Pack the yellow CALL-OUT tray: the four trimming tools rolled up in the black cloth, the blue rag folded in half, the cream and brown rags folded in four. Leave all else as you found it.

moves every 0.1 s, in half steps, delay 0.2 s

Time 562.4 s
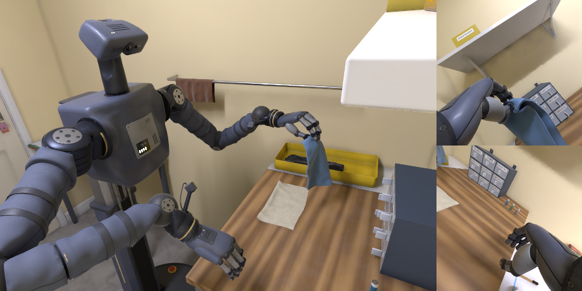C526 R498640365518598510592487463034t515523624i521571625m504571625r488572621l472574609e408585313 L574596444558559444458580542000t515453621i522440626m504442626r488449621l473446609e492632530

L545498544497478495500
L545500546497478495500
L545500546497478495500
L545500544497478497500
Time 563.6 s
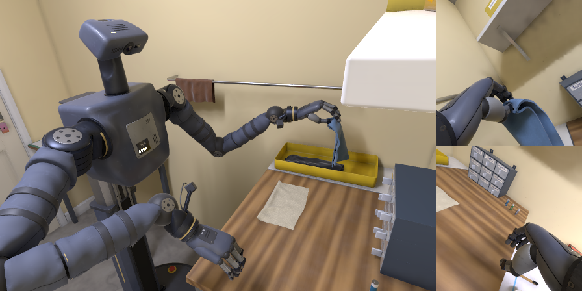C526 R498640365518598510592487463034t515523624i521571625m504571625r488572621l472574609e408585313 L605596477581551472452586517000t514453621i522440626m504442626r488449621l473446609e492636521

L531504541500488500500
L529508540501490502500
L529510540501490502500
L526514535501492504500
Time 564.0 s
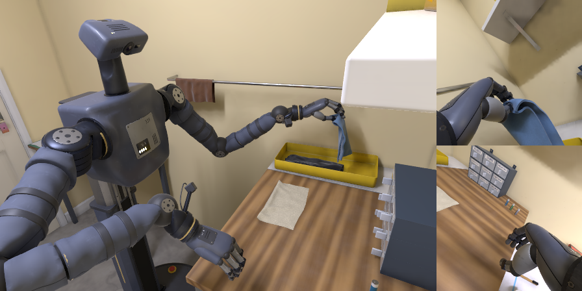C526 R498640365518598510592487463034t515523624i521571625m504571625r488572621l472574609e408585313 L612597486584551481450586511000t514453621i522441626m504442626r488449621l473446609e495635518

L520514528501492504500
L516514521501494504500
L512512515501496504500
L509510512501496504500
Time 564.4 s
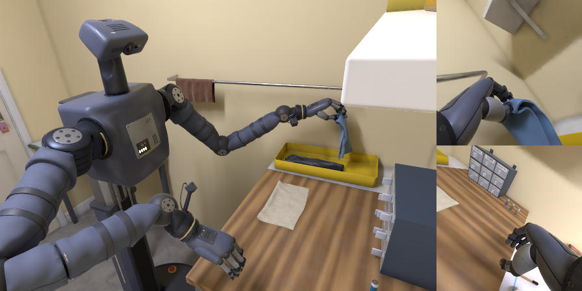C526 R498640365518598510592487463034t515523624i521571625m504571625r488572621l472574609e408585313 L618600493584553486447585509000t514453621i522441626m504442626r488449621l473446609e497633519

L507512511501496504500
hold
hold
hold
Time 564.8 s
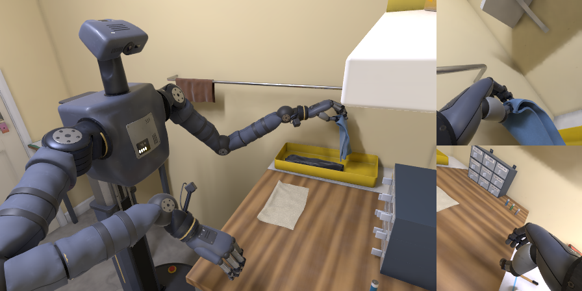C526 R498640365518598510592487463034t515523624i521571625m504571625r488572621l472574609e408585313 L619602496582556489445583508000t514453621i522441626m504442626r488449621l473446609e497633518

hold
hold
hold
hold
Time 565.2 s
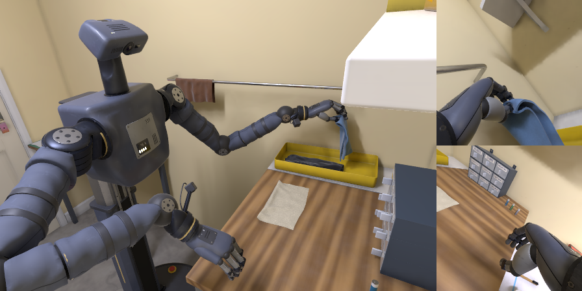C526 R498640365518598510592487463034t515523624i521571625m504571625r488572621l472574609e408585313 L619602496582556489445583508000t514453621i522441626m504442626r488449621l473446609e497633518

hold
hold
hold
hold
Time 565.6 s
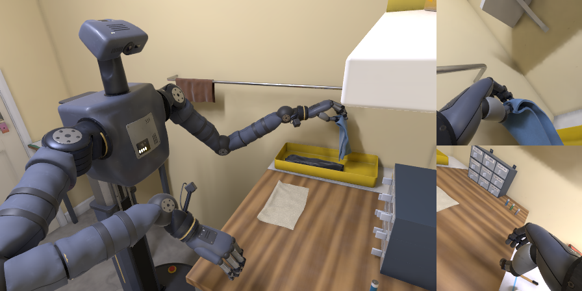C526 R498640365518598510592487463034t515523624i521571625m504571625r488572621l472574609e408585313 L619602496582556489445583508000t514453621i522441626m504442626r488449621l473446609e497633518

hold
L500500500
hold
L499508502499502502500
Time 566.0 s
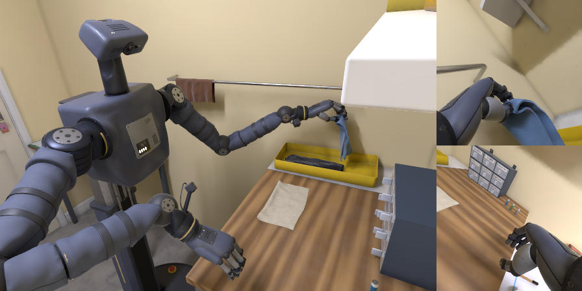C526 R498640365518598510592487463034t515523624i521571625m504571625r488572621l472574609e408585313 L619602496582556489445583508000t514453621i522441626m504442626r488449621l473446609e497633518

L497522505499502504500
L496532507502502506500
L494532508502502508500
L492530510502502508500
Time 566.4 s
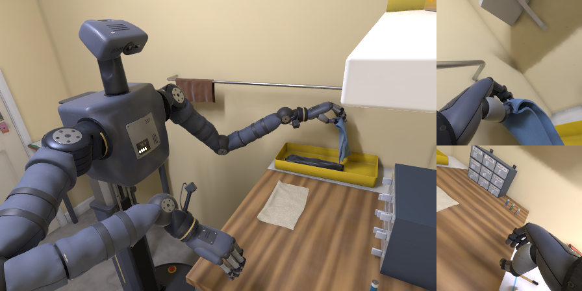C526 R498640365518598510592487463034t515523624i521571625m504571625r488572621l472574609e408585313 L619606496581558488443582508000t514453621i522441626m504442626r488449621l473446609e497633520

L490530509501504510500
L488530511501506510500e490498525
L487528514503506510500e488498526
L487528514503504510500e487494530
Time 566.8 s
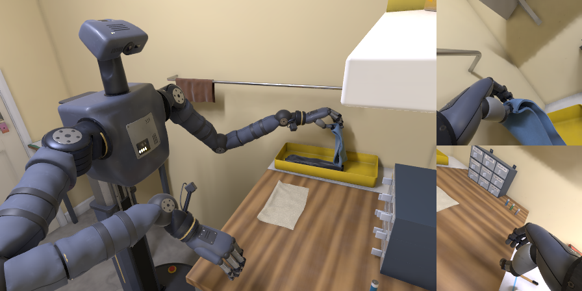C526 R498640365518598510592487463034t515523624i521571625m504571625r488572621l472574609e408585313 L617613498576563486438578511000t514453621i522441626m504442626r488449621l473446609e494633524

L485528512503504510500e486492533
L483526513503506510500e486492533
L483526513503506512500
L485526512503504512500
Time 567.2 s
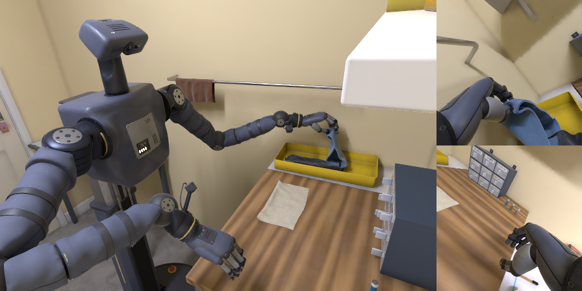C526 R498640365518598510592487463034t515523624i521571625m504571625r488572621l472574609e408585313 L614620501571569485433573515000t514453621i522441626m504442626r488449621l473446609e491632530

L485526512503504512500
L483526515503506512500
L481526513503506510500
L481524513503504510500
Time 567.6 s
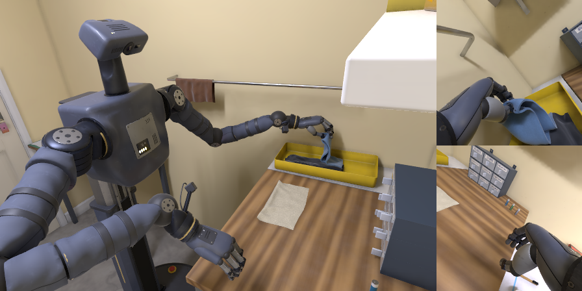C526 R498640365518598510592487463034t515523624i521571625m504571625r488572621l472574609e408585313 L610626504564575484428566519000t514453621i522441626m504442626r488449621l473446609e489630536

L481524513503504512500
L481524513503504512500
L481524513503506512500
L481524513503506512500
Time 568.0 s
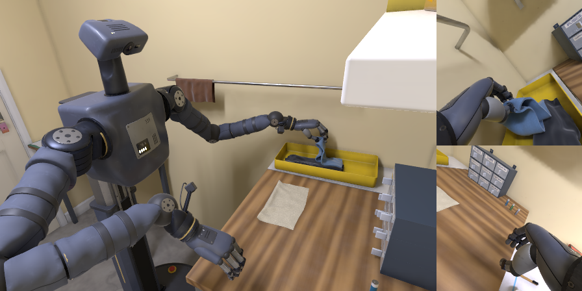C526 R498640365518598510592487463034t515523624i521571625m504571625r488572621l472574609e408585313 L605631507558580483423560523000t514453621i522441626m504442626r488449621l473446609e486628543

L481524515503504512500
L481524513504504514500
L481522513506504515500
L480522511506504515500
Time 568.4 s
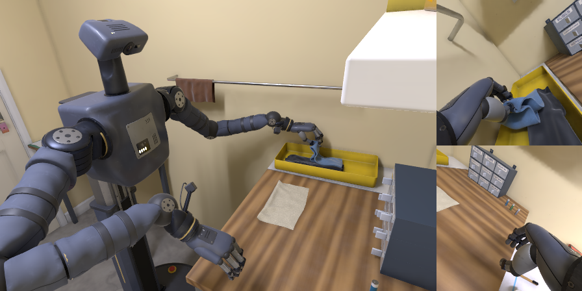C526 R498640365518598510592487463034t515523624i521571625m504571625r488572621l472574609e408585313 L601637510550585483419552527000t514454621i522441626m504442626r488449621l473446609e483625548

L480522511504502515500
L484518510504502514500
hold
hold
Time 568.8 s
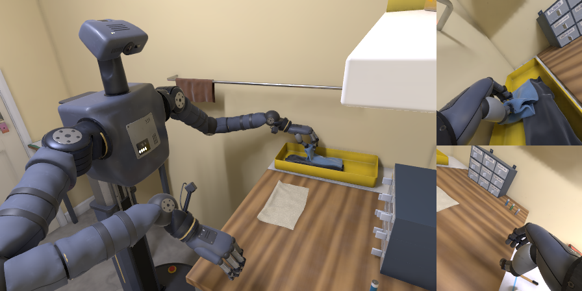C526 R498640365518598510592487463034t515523624i521571625m504571625r488572621l472574609e408585313 L596642513539591485414542531000t514454621i522441626m504442626r488449621l473446609e482621552

L500500500
hold
L496504501
L489510507500498500500
L484514510501496502500
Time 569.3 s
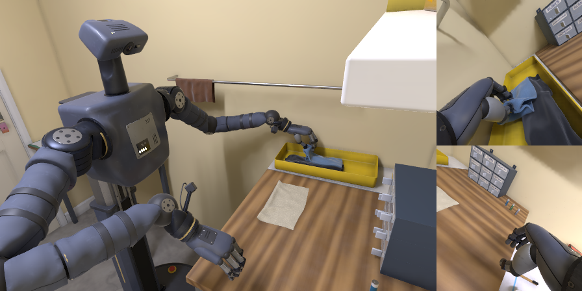C526 R498640365518598510592487463034t515523624i521571625m504571625r488572621l472574609e408585313 L596643513538591486414540531000t514454621i522441626m504442626r488449621l473446609e482620553

L482514511502496501500
L482512511502496501500
L482510511501496502500
L482508511501496502500t504481491
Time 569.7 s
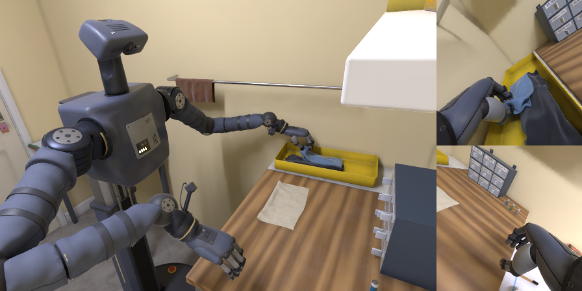C526 R498640365518598510592487463034t515523624i521571625m504571625r488572621l472574609e408585313 L592646515537592487413539530000t514454621i522441626m504442626r488449621l473446609e479622554

L481504513501496504500
L484504510501496504500l500501500
Lm501509496
hold
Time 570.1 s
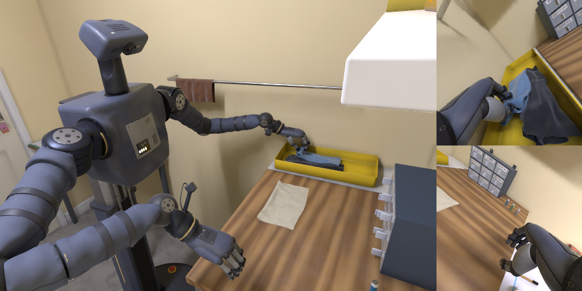C526 R498640365518598510592487463034t515523624i521571625m504571625r488572621l472574609e408585313 L588647518536593489411537527000t514454621i522441626m504442626r488449621l473446609e475622555

hold
hold
L498500501501500502500
L496498501501500504500t503488495i498513496m500507497r500498500l499498500
L496498501502500506500t501501500i498506498m500502498r500494500l499494500
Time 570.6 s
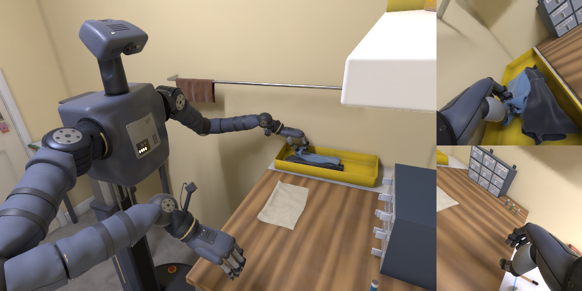C526 R498640365518598510592487463034t515523624i521571625m504571625r488572621l472574609e408585313 L588648518536593489411537526000t514454622i522441626m504442626r488449621l473447609e474623555

L498498501502500506500t501512502i499499499m500498499r500491500l500494500
L498498501502500506500t501515502i499497499m500496499r500491500l501493500
L496500501502500506500t501513502r500495500l500494500
L496500501502500506500t500508501i500495500m500495500r500495500l500493500
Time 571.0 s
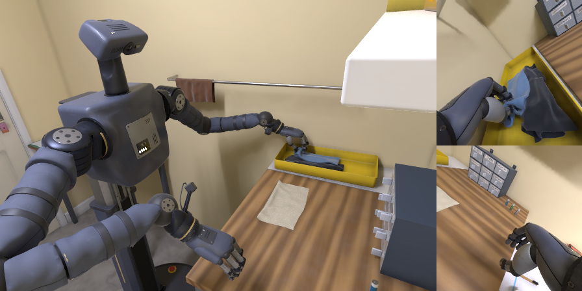C526 R498640365518598510592487463034t515523624i521571625m504571625r488572621l472574609e408585313 L587647518532594490410534527001t514458622i521442625m504442625r488443621l472442609e475622556

L496498501502500506500i500495500m500495500r500495500l500494500
L496498501503500505500t500503500i500495500r500495500l500495500
L498498499503500505500t500503500i500496500m500496500r500496500l500496500
L498500501502500506500t500504500i500496500m500496500r500496500l500496500
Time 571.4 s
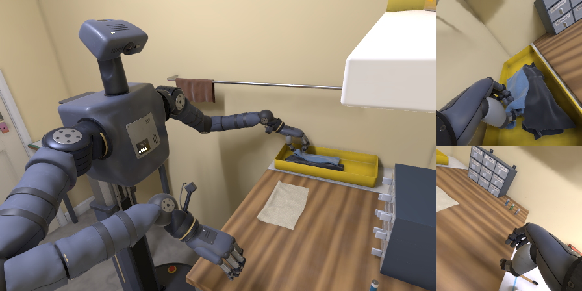C526 R498640365518598510592487463034t515523624i521571625m504571625r488572621l472574609e408585313 L586647519528596491408529527020t515471624i521436625m504436625r488435621l473434609e476620556

L498500501502500506500
hold
hold
hold
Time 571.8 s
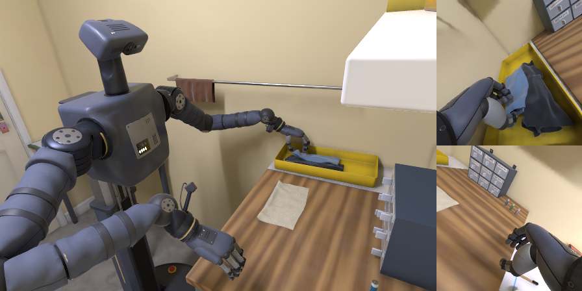C526 R498640365518598510592487463034t515523624i521571625m504571625r488572621l472574609e408585313 L585647519524597493407525528029t515475624i521431625m504431625r488430621l473429609e478619557

L485496504500498500500
L473492507501494498500
L475484500503492495500
L483474490503492495500t500501500m500499500l500499500
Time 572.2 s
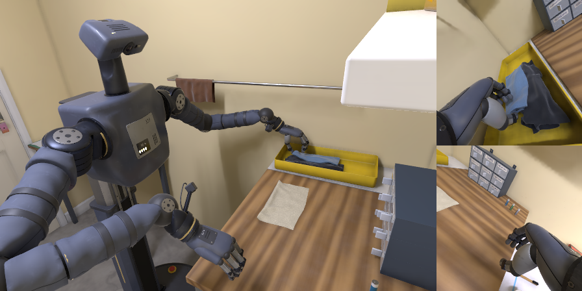C526 R498640365518598510592487463034t515523624i521571625m504571625r488572621l472574609e408585313 L583647519524597494407525527030t515475624i521430625m504430625r488430621l473428609e477619557

L488460476501492496500
L488454462501492496500t500502500i500499500m500499500r500499500l500498500
L491464451501500498500
L496480439500508500500t500502500i500498500m500498500r500498500l500498500
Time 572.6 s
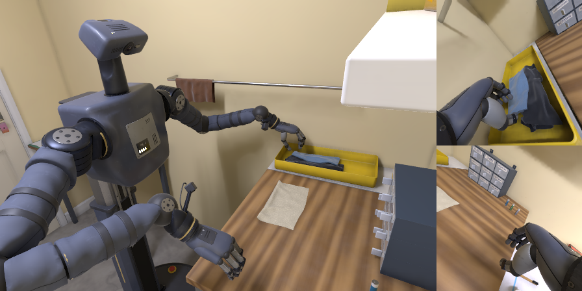C526 R498640365518598510592487463034t515523624i521571625m504571625r488572621l472574609e408585313 L580640516528596497406528521031t515476624i521430625m504430625r488430621l473428609e473621557

L504486427499510502500
L507488416499512502500t500502500i500498500r500498500l500498500
L506492414499512502500
L501494415499514504500i500498500m500499500r500498500
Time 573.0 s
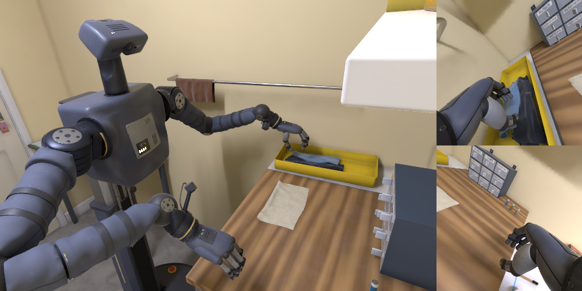C526 R498640365518598510592487463034t515523624i521571625m504571625r488572621l472574609e408585313 L579635502528596495407528525035t515478624i521428625m504428625r488428621l473426609e479622554

L493496425501518504500r500499500
L487498435501522504500t501501500m500499500r500499500l499499500
L481500443500528506500m500499500
L480502445500534506500t500502500m500499500r500499500l500499500
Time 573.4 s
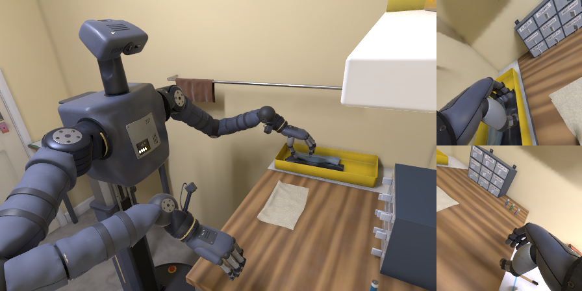C526 R498640365518598510592487463034t515523624i521571625m504571625r488572621l472574609e408585313 L579634484524597493410525537038t515479624i521426625m504427625r488426621l473424609e488623546

L480504447502536506500l500499500
L480504447502536506500i500499500m500499500r500499500
L479504450502536506500
L479506452500536506500t500501500i500499500m500499500r500499500l500499500
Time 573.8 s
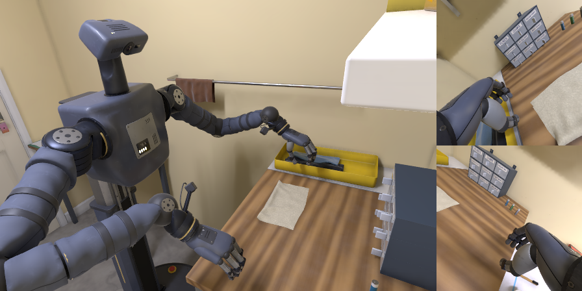C526 R498640365518598510592487463034t515523624i521571625m504571625r488572621l472574609e408585313 L574635472517598489421520558040t515481624i521426625m504426625r488425621l473423609e493621544

L480506456500536508500
L481506459502534508500t500501500i500499500m500499500r500499500l500499500
L482506463502534506500
L483508465502536506500t500501500i500499500m500499500r500499500l500499500
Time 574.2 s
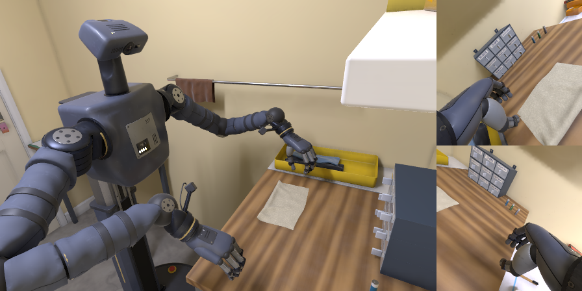C526 R498640365518598510592487463034t515523624i521571625m504571625r488572621l472574609e408585313 L569636461508599486439516578042t515482624i521425625m504425625r488424621l473422609e498620540

L482506470503536503500
L480508472504536501500t500501500i500499500m500499500r500499500l500499500
L481508474504536501500t500501500
L481510476505534503500t500501500i500499500m500499500r500499500l500499500
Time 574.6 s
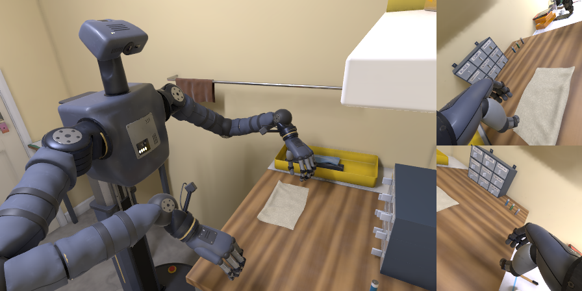C526 R498640365518598510592487463034t515523624i521571625m504571625r488572621l472574609e408585313 L565638454502599487462512592044t515482624i521424625m504424625r488423621l473421609e503619535

L482510478505534503500t500501500
L480512480505536503500t500501500i500499500m500499500r500499500l500499500
L480512480502536501500t500501500l500499500
L483514482502536501500t500501500i500499500m500499500r500499500l500499500
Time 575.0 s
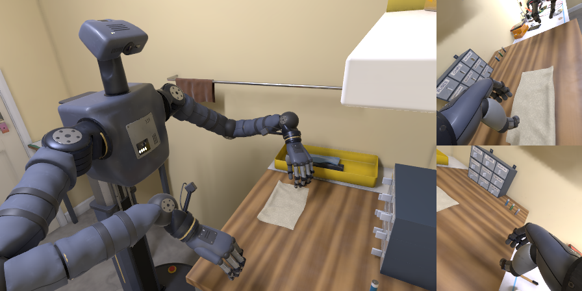C526 R498640365518598510592487463034t515523624i521571625m504571625r488572621l472574609e408585313 L561640449497600491488508599045t515483624i521423625m504423625r488422621l473420609e507618529

L483516484505536503500
L483518484506534500500t500501500i500499500m500499500r500499500l500499500
L485522483506534500500
L486526487506536500500t500501500i500499500m500499500r500499500l500499500
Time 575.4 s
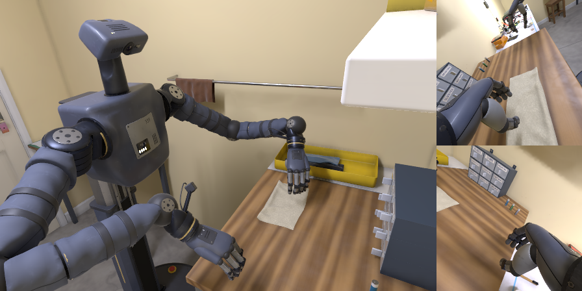C526 R498640365518598510592487463034t515523624i521571625m504571625r488572621l472574609e408585313 L557644445494600496516505599047t515484624i521422625m504422625r488421621l473419609e511617523

L486530487506536500500
L487530489504532501500
L492518494502520499500
hold
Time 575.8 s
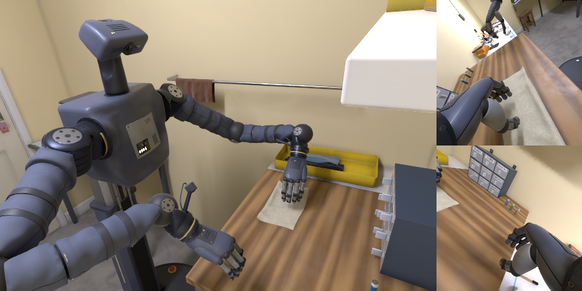C526 R498640365518598510592487463034t515523624i521571625m504571625r488572621l472574609e408585313 L554650442494600502541501591049t515485624i521421625m504421625r488420621l473418609e514617515

L500500500
hold
hold
L500506500
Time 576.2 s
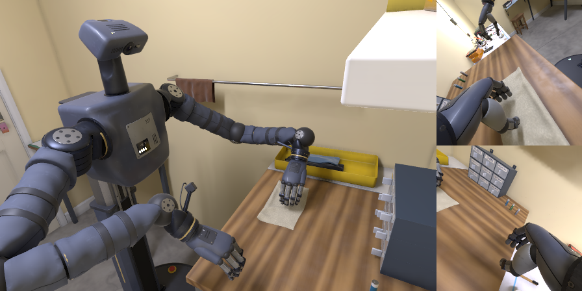C526 R498640365518598510592487463034t515523624i521571625m504571625r488572621l472574609e408585313 L553651442494600503547500588049t515485624i521421625m504421625r488420621l473418609e515617513

L500514500
L498516501
L501516502
L501516502
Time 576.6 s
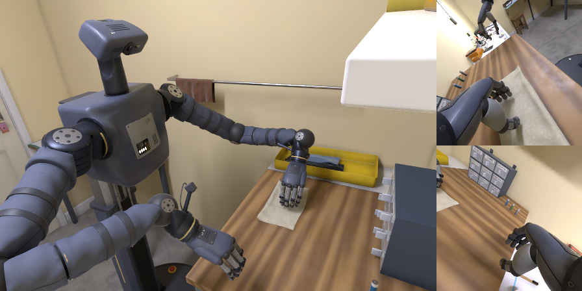C526 R498640365518598510592487463034t515523624i521571625m504571625r488572621l472574609e408585313 L553653442494600503546500589049t515485624i521421625m504421625r488420621l473418609e515617513

L500514500
L500508500
hold
Lt500499500r500503500l500503500
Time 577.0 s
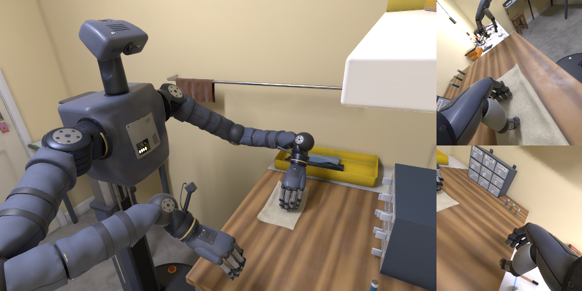C526 R498640365518598510592487463034t515523624i521571625m504571625r488572621l472574609e408585313 L553656442494600503546501589049t515485624i521421625m504421625r488420621l473418609e514618513

Lt501492499i500503500m500501500r500506500l500506500
Lt501485499i500507500m500503500
Lt501482497i500509499m500505499
L500502500t501486498i500508499m500506500r500503500l500503500
Lt500495499m500505500r500505500l500505500
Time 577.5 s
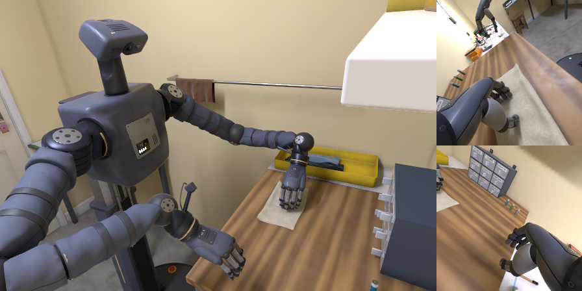C526 R498640365518598510592487463034t515523624i521571625m504571625r488572621l472574609e408585313 L553656442494600502546501589040t515478624i521424625m504422625r488425621l473424609e514618513

Lt500501500i500502500m500504500r500505500
Lt499505501i500499500m500501500r500501500l500501500
Lt499510502i500496501m500499501r500497500l500497500
Lt499512502i500494501m500498501r500494500l500495500
